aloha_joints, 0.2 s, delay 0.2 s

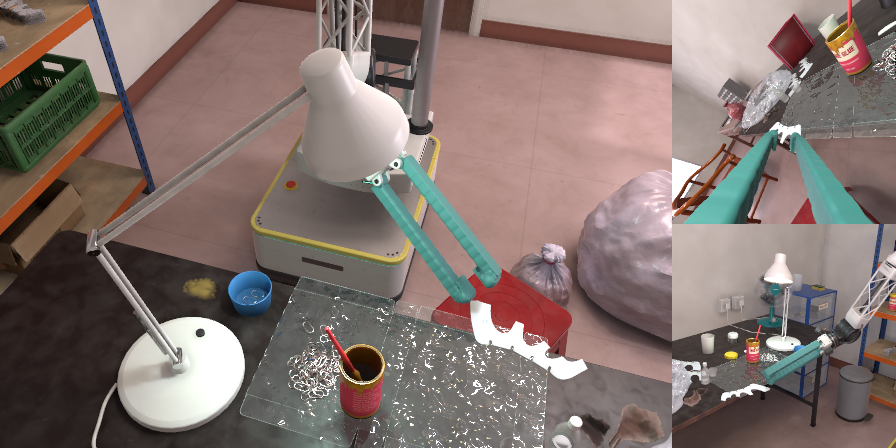R joints -15 15 138 121 46 86, 734 442 763, 46 76 -46, 22 -60 -77, 32. Torso joints 100. Camera 1424 399 1578, -66 -21 -72, -30 95 0
[-0.261, 0.267, 2.412, 2.107, 0.799, 1.499, 0.17, 0.100]

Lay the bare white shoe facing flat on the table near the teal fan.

[-0.124, 0.434, 2.480, 2.036, 1.191, 1.514, 0.17, 0.100]
